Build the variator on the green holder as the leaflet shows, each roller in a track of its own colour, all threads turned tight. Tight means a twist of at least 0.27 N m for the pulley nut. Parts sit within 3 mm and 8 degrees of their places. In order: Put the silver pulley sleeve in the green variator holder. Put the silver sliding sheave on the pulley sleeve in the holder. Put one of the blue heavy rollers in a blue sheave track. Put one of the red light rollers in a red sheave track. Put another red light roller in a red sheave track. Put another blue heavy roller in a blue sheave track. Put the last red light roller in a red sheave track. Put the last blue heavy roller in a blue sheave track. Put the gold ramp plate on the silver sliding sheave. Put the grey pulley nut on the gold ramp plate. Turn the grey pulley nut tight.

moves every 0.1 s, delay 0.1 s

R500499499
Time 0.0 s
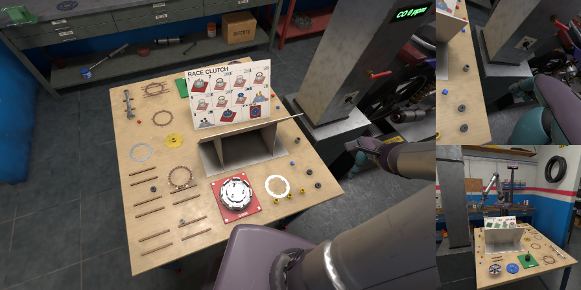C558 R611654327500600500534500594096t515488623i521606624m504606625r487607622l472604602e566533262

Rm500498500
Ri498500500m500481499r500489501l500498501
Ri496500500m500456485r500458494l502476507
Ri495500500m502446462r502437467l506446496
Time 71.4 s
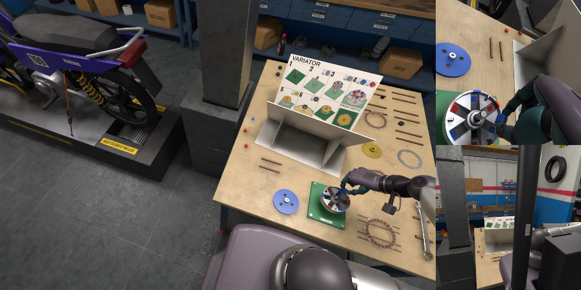C558 R624695318500600500434500575003t516533625i516559626m506544568r490541560l478540555e631613218

hold
hold
R498499500
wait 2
R498504500t499505498
R499509500500499499500
R499517500500498499500
R499523501
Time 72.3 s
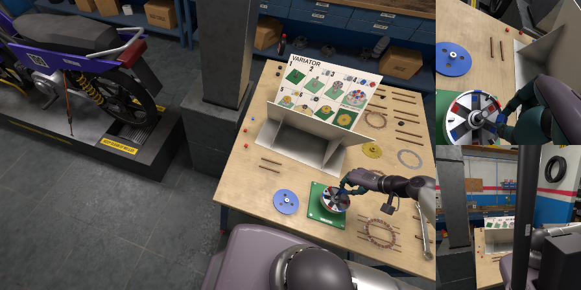C558 R624697318500600500434500575003t515533624i516559626m506544568r490541560l478540555e631613218

R499527501t501504499
R499526500500499500500t501503500i500497499
R499521500t500501500i500499500
R499513500t500499500i500501500
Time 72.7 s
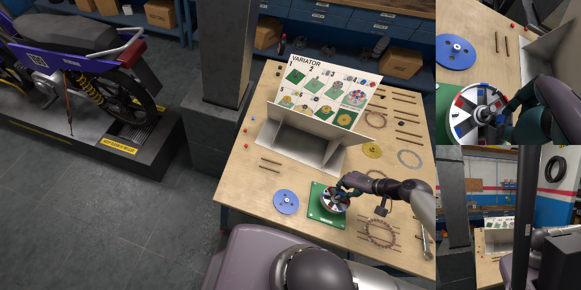C558 R624705318500600500432500574004t515533624i516559626m506544568r490541560l478540555e632618220

R499507499t500497500i500503500
R499503499i500503500
hold
Rt499498500
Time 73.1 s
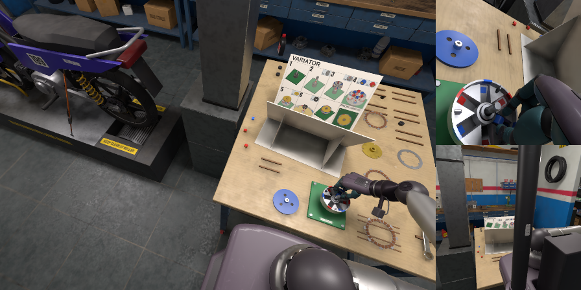C558 R624707318500600500432500574006t515531624i516561626m506544568r490541560l478540555e632620221

Ri500502500
Ri500503500
R499499500
R499495500t498497500
R499489500i499503501e500496500
R497479503500501500500i499501500e500489498
R493469507500503500500t499495500i500504500m500500501r500500501l500500501
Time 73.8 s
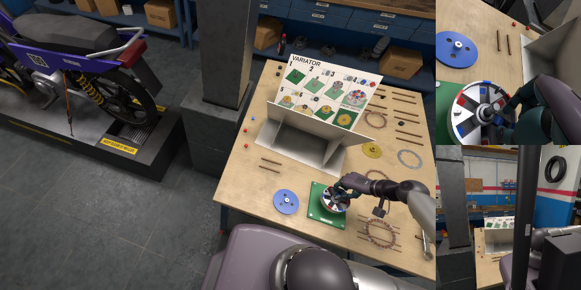C558 R624706318500600500432500574011t515529624i516564626m506544568r490541560l478540555e632619221

R484463516500506500500t500497500i500503500m500499503r500500502l500499502
R473463526500510500500t501500500m500500505r500499504l501499503
R460471536500516500500i499500499m500500505e503461528
R450481544500520500500m500500502r500500502l501500502e502453545
